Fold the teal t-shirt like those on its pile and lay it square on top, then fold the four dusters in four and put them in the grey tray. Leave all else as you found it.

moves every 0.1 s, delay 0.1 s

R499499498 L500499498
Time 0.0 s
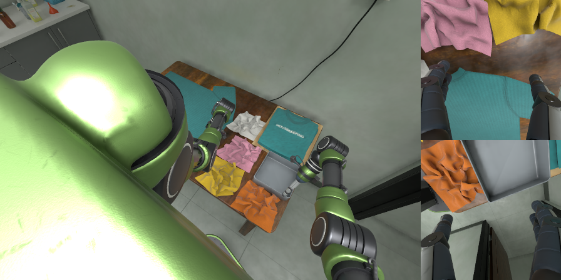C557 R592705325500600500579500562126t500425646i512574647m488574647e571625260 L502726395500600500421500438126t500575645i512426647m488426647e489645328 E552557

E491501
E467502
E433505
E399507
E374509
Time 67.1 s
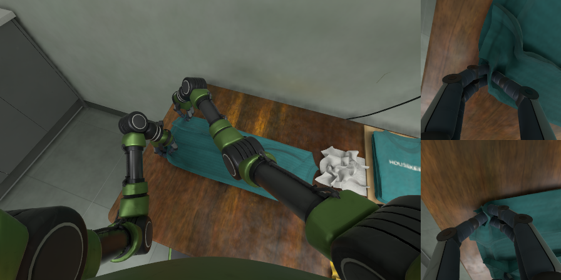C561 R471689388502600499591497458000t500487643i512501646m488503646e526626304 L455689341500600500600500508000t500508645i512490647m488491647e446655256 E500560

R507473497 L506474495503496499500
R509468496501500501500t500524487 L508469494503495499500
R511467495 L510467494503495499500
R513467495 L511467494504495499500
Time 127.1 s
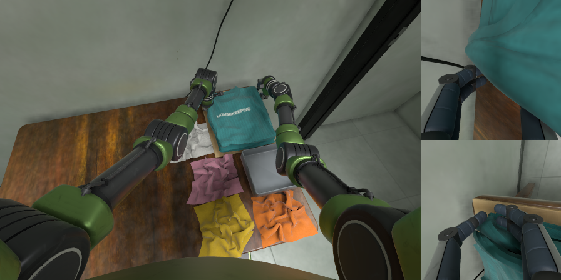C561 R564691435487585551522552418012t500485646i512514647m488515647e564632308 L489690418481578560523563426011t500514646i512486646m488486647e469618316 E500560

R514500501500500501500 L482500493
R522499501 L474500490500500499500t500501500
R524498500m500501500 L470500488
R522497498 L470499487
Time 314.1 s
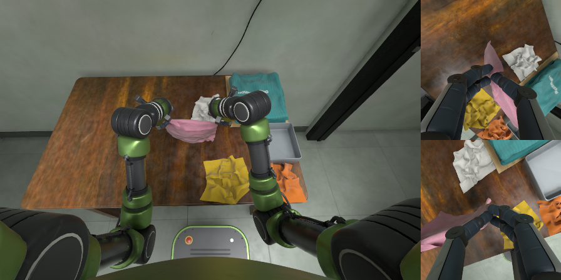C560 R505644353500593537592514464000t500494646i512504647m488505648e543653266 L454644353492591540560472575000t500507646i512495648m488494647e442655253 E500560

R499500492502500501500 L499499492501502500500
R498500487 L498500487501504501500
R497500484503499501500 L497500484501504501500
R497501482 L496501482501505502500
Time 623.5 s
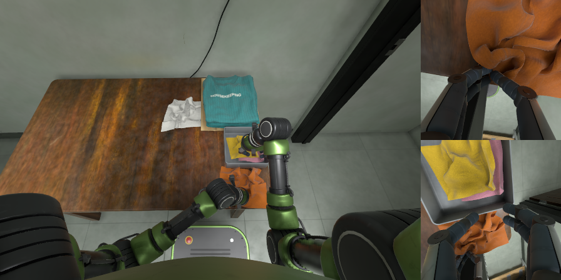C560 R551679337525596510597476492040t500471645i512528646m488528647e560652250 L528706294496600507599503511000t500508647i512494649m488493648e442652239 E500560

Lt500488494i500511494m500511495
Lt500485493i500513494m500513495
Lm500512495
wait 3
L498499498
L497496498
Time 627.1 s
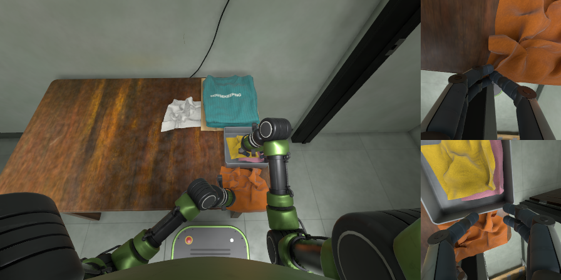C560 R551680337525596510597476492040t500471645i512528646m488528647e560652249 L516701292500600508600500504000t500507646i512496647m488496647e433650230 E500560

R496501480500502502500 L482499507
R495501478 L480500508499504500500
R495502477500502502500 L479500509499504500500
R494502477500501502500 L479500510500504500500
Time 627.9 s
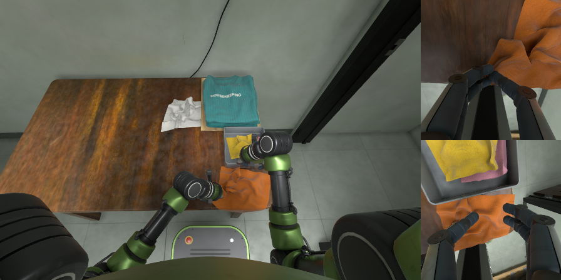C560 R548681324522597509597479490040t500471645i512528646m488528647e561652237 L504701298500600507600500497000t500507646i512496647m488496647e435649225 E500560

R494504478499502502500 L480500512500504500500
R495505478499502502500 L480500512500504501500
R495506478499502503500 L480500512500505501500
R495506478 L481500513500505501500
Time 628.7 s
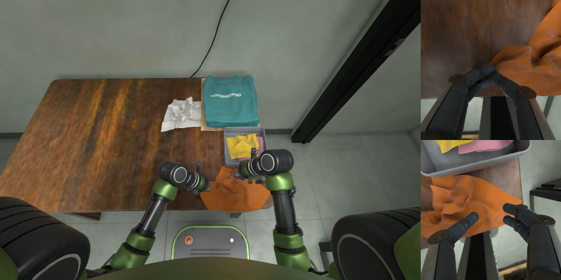C560 R544685310516599507598485486040t500471645i512528646m488528647e563649220 L491702306500600507599501487000t500506646i512496647m488496647e442650225 E500560

R496506485500501502500 L487500510500503501500
R497504488500501502500 L490500508500502501500
R498503492 L493500505
hold
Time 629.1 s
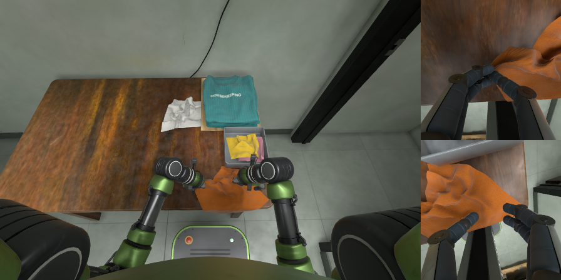C560 R543686306514599506598487485040t500471645i512528646m488528647e564648216 L487702309500600507599501484000t500506646i512496647m488496647e444650226 E500560

hold
hold
hold
hold
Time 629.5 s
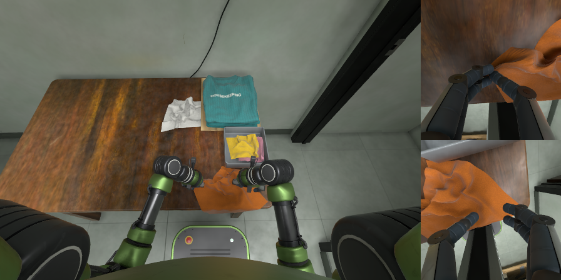C560 R543687305513599506598488484040t500471645i512528646m488528647e564647215 L486702310499600507599502483000t500506646i512496647m488496647e444650227 E500560

hold
R498499500 L499500503500501500500
R497499500 L498500506500502501500
R495499500500501500500 L496500512500504501500
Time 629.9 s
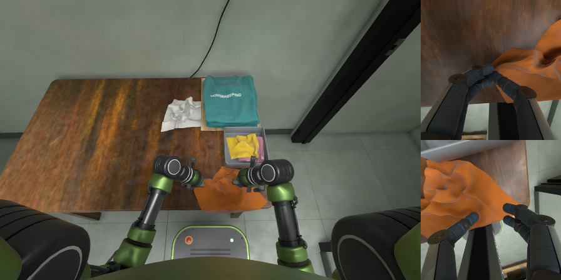C560 R543687305513599506598488484040t500471645i512528646m488528647e564647215 L486702311499600507598502483000t500506646i512496647m488496647e445650228 E500560

R494500500 L495499516500505501500
R493500501500502501500 L493499520500505501500
R492500501 L492499522500506502500
R491499501500502501500 L490500523501506502500
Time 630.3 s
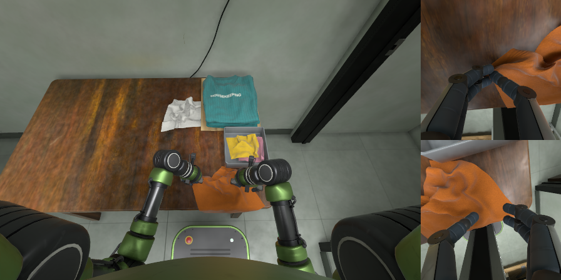C560 R541687305513599506598489483040t500471645i512528646m488528647e565647216 L484702316498600507597503477000t500506646i512496647m488496647e447651233 E500560

R490499501 L489500524501506502500
R488499501500502500500 L488499524501506501500
R487499501500502500500 L488499523500505501500
R487499501500503501500 L487499523500505501500
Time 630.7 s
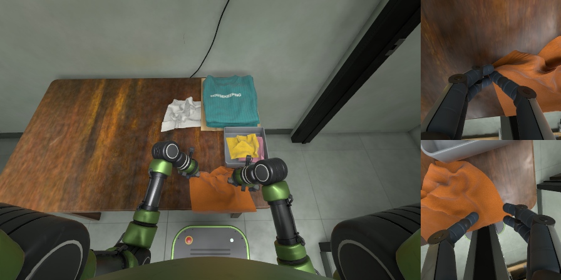C560 R538687306513599505598489481040t500471645i512528646m488528647e566648217 L481702323497600508596505472000t500506646i512496647m488496647e448652239 E500560

R487499501 L487500522500505502500
R487499501500503501500 L486500521501505502500
R486499501 L485499521501504502500
R486499501501503501500 L483499520501504501500
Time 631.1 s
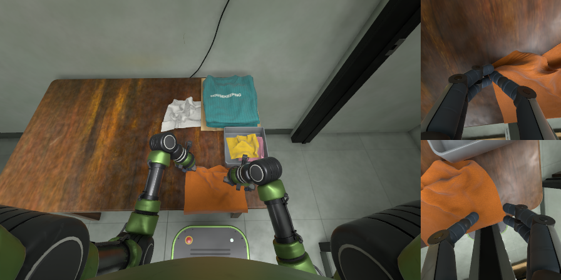C560 R534687306512599505597489478040t500471645i512528646m488528647e567648218 L477702330496600508594506467000t500506646i512496647m488496647e450652246 E500560

R486499501 L483499521501504501500
R487499501501502501500 L482500520500504501500
R487499501500502501500 L481499520500504501500
R487499500500503501500 L480499519500504501500
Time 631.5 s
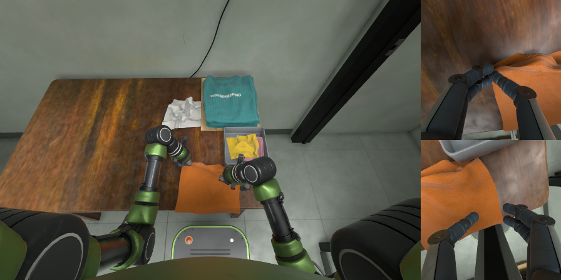C560 R529686307511599505596490476040t500471645i512528646m488528647e569649221 L471702338496600508592507462000t500506646i512496647m488496647e450652254 E500560

R487499500 L480499518501504501500
R487499501500503501500 L480499517501503501500
R487499501 L480499517501503501500
R487499501501502501500 L479499517
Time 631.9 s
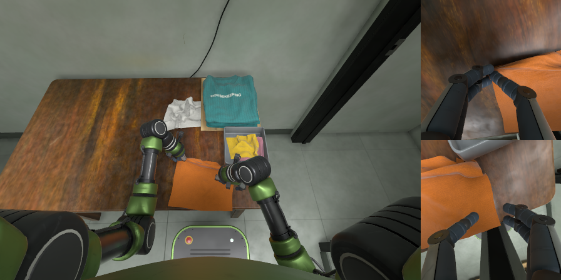C560 R525686307511599505596491473040t500471645i512528646m488528647e570649222 L465702343495599509591508459000t500506646i512496647m488496647e450651258 E500560

R486499501501502501500 L479499517500503501500
R486499501501503501500 L479500516
R486499501 L479500515500503501500
R487499501500503500500 L479500515
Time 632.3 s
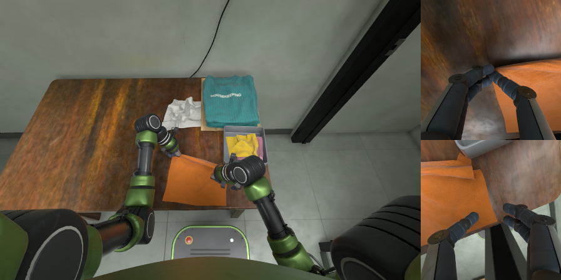C560 R520686308510599505595492470040t500471645i512528646m488528647e570649225 L458702349495599509589509456000t500506646i512496647m488496647e449650265 E500560

R487499501 L478499515501502500500
R487499501500503501500 L478499514501502500500
R487499501 L477499514
R487499501500503501500 L477500513500502501500
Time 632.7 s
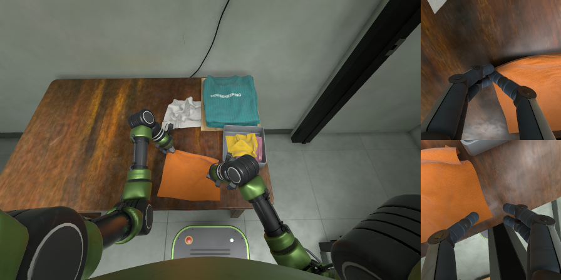C560 R517686308510599505594492468040t500471645i512528646m488528647e570650227 L452702353495599510589509454000t500506646i512496647m488496647e448649269 E500560

R487499501 L477499514500502501500
R487499501501502501500 L477500513
R488499501501502501500 L477499513500502500500
R489499500501502501500 L476500512
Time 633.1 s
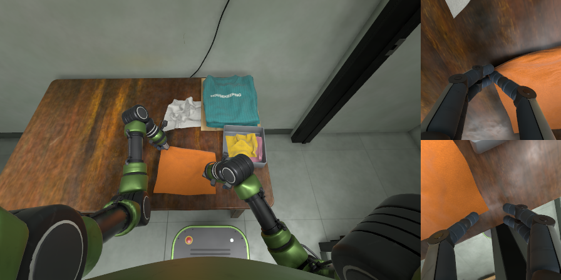C560 R513686309509599505594493466040t500471645i512528646m488528647e570650230 L445702357495599510588509453000t500506646i512496647m488496647e445647274 E500560

R491499500500502501500 L476499511
R492499500 L477500510500501501500
R493499500500502500500 L479499509
R494499501 L483500507
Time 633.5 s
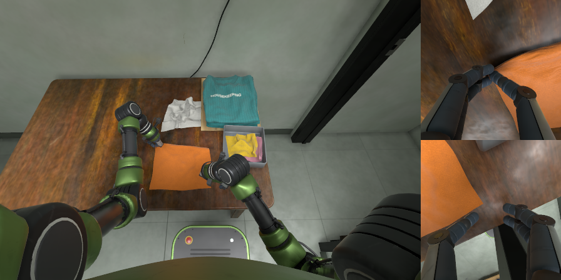C560 R510686309508600505593494464040t500471645i512528646m488528647e569651231 L437702361495599510587509452000t500506646i512496647m488496647e443645279 E500560

R495499500 L487500506
R497500500 L492500503
hold
R500500499
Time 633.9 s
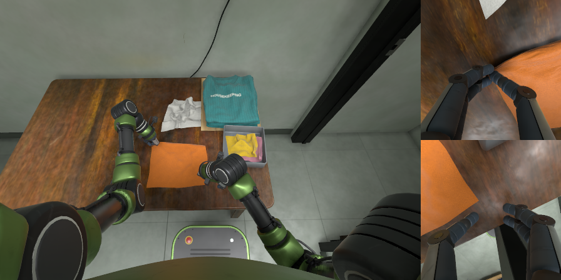C560 R508686309509599505593494463040t500471645i512528646m488528647e569651232 L433702363494599510587510451000t500506646i512496647m488496647e441643282 E500560

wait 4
R501500499 L500499499
hold
hold
R500499500 L500502499t500490495i500508496m500508496
R499499500500499501500 L500505499t500503498i500495499m500495499
R498499501500497501500 L499507499500499500500t500517500i500486499m500481500
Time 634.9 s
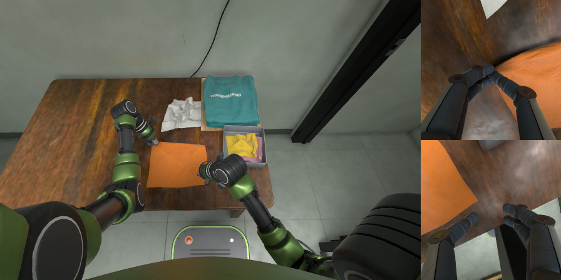C560 R508686309509599505593494463040t500471645i512528646m488528647e569651232 L433703363494599510587510451000t500506646i512496647m488495647e441643282 E500560

R497500502500496501500 L499507499500498500500t500522500i500481499m500479500
R496500502500496501500 L499505499500497500500t500520500i500479500m500480500
R496500502500495501500 L499503499500497500500m500489500
R495500503500495501500 L498501500501497500500t500504500
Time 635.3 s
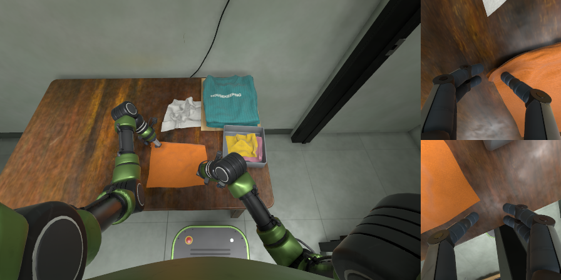C560 R507686310507600505594495467040t500471645i512528646m488528647e568651233 L432705363494599510588510453037t500528645i512475646m488474647e441643282 E500560

R494501503500495501500 L498500499501497500500i500497500
R495501503500496501500
R498500501
L500499499500499500500
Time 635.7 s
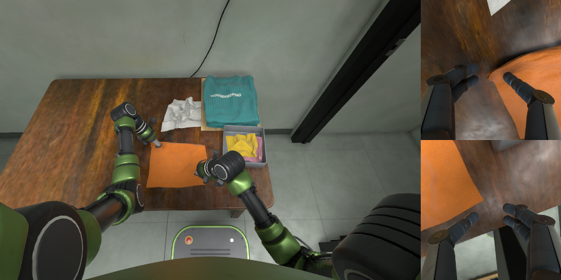C560 R505686311506600505596496471040t500471645i512528646m488528647e567651235 L432705363494599510589510456040t500529646i512472646m488472647e440644281 E500560

hold
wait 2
R498501501500498500500 L500497499500499500500
R496501502500496500500 L499494499
R494502503500494501500 L497490499500497499500
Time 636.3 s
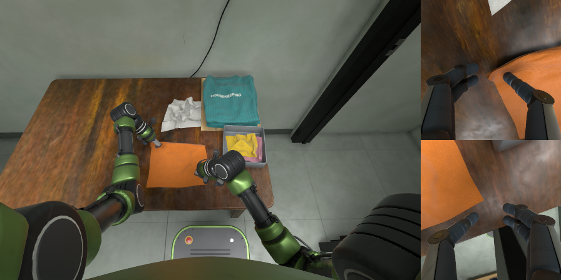C560 R505686311506600505596496472040t500471645i512528646m488528647e567651235 L432705363494599510589510456040t500529646i512472646m488472647e440644281 E500560

R493502503500493501500 L497487498499496499500
R493502504500493501500 L497485498499494499500
R492503504500494501500 L498484496499494499500
R493504503499494501500 L499484494500493499500
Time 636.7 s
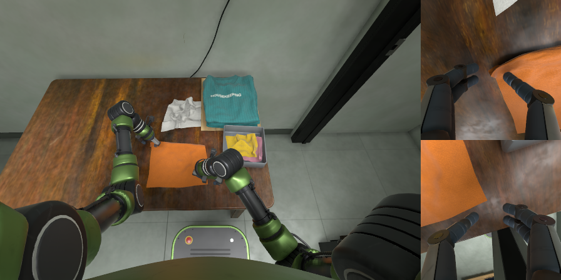C560 R503687312505600506598496479040t500471645i512528646m488528647e565652237 L431702363494599509591509460040t500529646i512472646m488472647e440644281 E500560

R493504503499494501500 L500485491500492499500
R493503503499494501500 L503486485500491498500
R493504503499494501500 L505488480500490499500
R493504503499494501500 L508489472500490499500
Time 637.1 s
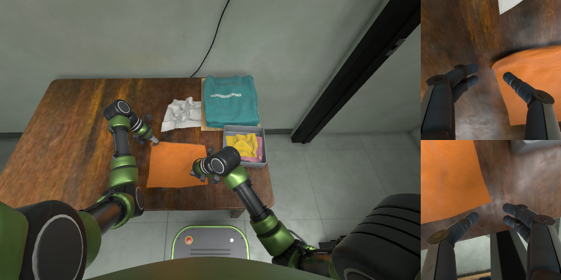C560 R501688314504600505599497485040t500471645i512528646m488528647e564652239 L431697360495600508594508468040t500529646i512472646m488472647e440645278 E500560

R494505503499493501500 L510490467500490499500
R494505503499494501500 L511491462500490499500
R493504502499494501500 L511492460500490498500
R493505502499494500500 L510495460499491498500
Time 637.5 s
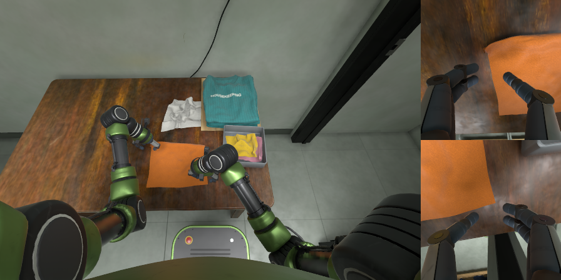C560 R498690315502600504600498493040t500471645i512528646m488528647e562652242 L434694350495600508598506479040t500529646i512472646m488472647e444649265 E500560

R493505502499494500500 L509496461499492498500
R493506502499494500500 L508498463498493499500
R493507503499494500500 L508500463498494499500
R493508502499494500500 L508502463498494499500
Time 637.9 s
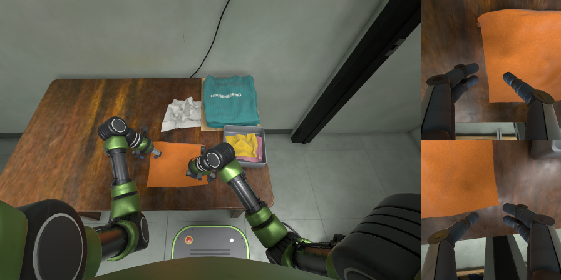C560 R496692316502600503600498499040t500471645i512528646m488528647e560652244 L436693339496600507599504487040t500529646i512472646m488472647e446651256 E500560

R494509502499495500500 L509504462498494499500
R494509501499495500500 L509506462498494499500
R495509501499496500500 L509507461497494499500
R495509501499496501500 L508508464497495499500
